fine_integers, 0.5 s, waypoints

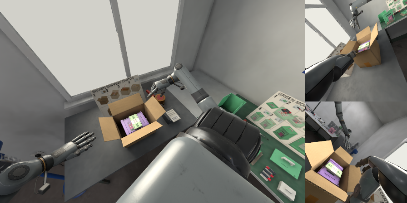R 463 -433 291, 28 34 -90, 32 85 42, 70, tips 17 -13 122, 29 105 124, 6 44 75, -13 40 67. L 481 100 215, 7 -17 -98, -31 93 -18, 27, tips 58 -103 74, 33 -140 100, 6 -153 101, -22 -144 97. Base. Head -45 48. Camera 106 -56 801, 47 -47 -74, -71 -71 0
46324,-43335,29077,5512,28162,5832,7043,1718,-1252,12186,2897,10503,12352,560,4379,7502,-1308,3998,6690,48090,9995,21507,-4933,30479,-2757,2690,5763,-10313,7367,3295,-13994,10016,560,-15311,10145,-2188,-14430,9699,0,0,0,-7832,8366

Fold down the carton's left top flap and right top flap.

46697,-42974,24404,5388,28198,5839,7047,1705,-1261,12182,2893,10498,12354,560,4378,7490,-1299,3975,6702,47764,9156,17313,-5062,30452,-2756,2696,5766,-10312,7363,3296,-14301,9608,560,-15248,10210,-2202,-14361,9769,-2,0,-1,-7832,8366
